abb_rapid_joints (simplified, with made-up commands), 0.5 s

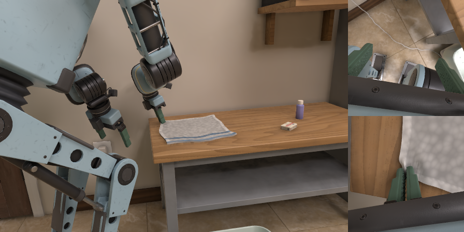R joints 59 0 -62 70 4 -80 83, 472 -4 477, 29 -12 -95, -40 -92 -1, 5. L joints 53 3 -105 99 -1 -102 107, 182 -39 500, 36 9 -93, 7 -100 -7, 110. Torso joints 300. Camera -341 -722 822, 75 60 -29, 61 -79 -6
T_ROB_R: MoveAbsJ [58.9,-0.1,-61.6,70.1,3.5,-79.9,82.8], v10, fine, tool0;
T_ROB_R: g_MoveTo 4.7;
T_ROB_L: MoveAbsJ [53.4,2.8,-105.3,99.0,-1.2,-101.9,107.3], v10, fine, tool0;
T_ROB_L: g_MoveTo 110.0;
Set_torso [299.6];

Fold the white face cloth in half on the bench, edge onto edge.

T_ROB_R: MoveAbsJ [57.0,2.7,-60.1,77.8,3.4,-85.3,84.6], v80, fine, tool0;
T_ROB_R: g_MoveTo 6.4;
